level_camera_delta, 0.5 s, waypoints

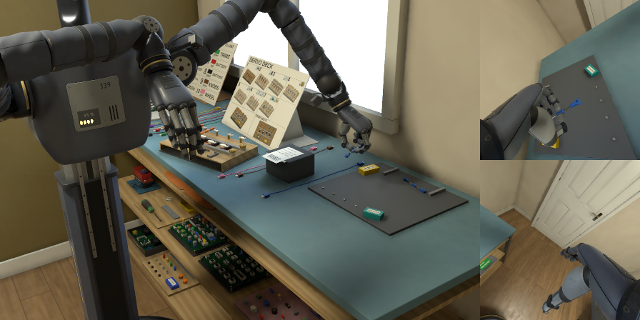R -129 376 983, 0 100 0, 52 0 -85, 96, tips 15 -12 123, 21 106 124, 4 106 125, -13 107 122, -28 104 102. L 309 621 1453, -2 100 3, -79 -3 62, 0, tips 18 -36 106, 19 -55 108, 7 -45 64, -10 -42 58, -22 -41 52. Base. Camera 1544, -2 40 92, 100 5 0

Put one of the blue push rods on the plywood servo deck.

R500500501t500500500 L461486499498581503501t500497498i501504498m500500501r500500500l500500500 B500500500
